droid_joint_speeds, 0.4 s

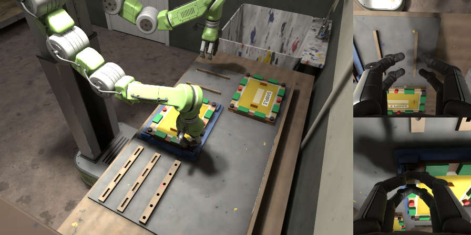R joints 2 19 25 62 143 134 -48, 584 -161 73, 0 21 -98, -100 0 0, 0, tips 19 -5 145, 18 4 145, -18 4 146, -18 -4 146. L joints 17 -16 65 67 112 157 5, 459 313 131, 0 0 -100, 0 100 0, 30, tips 18 23 146, 18 -23 146, -18 -23 147, -18 23 147. Torso joints 738. Base. Camera 801 -720 813, -31 62 -72, 89 45 0

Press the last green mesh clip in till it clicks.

[0.01, -0.06, 0.10, 0.04, -0.09, 0.14, -0.08, 1.00, 0.000, 0.002, -0.008, 0.000, -0.003, -0.011, 0.000, -0.003, -0.012, 0.000, 0.005, -0.012, 0.00, 0.00, 0.00, 0.00, 0.00, 0.00, 0.00, 0.76, 0.000, 0.000, 0.000, 0.000, 0.000, 0.000, 0.000, 0.000, 0.000, 0.000, 0.000, 0.000, -0.001, 0.000, 0.000, 0.000]
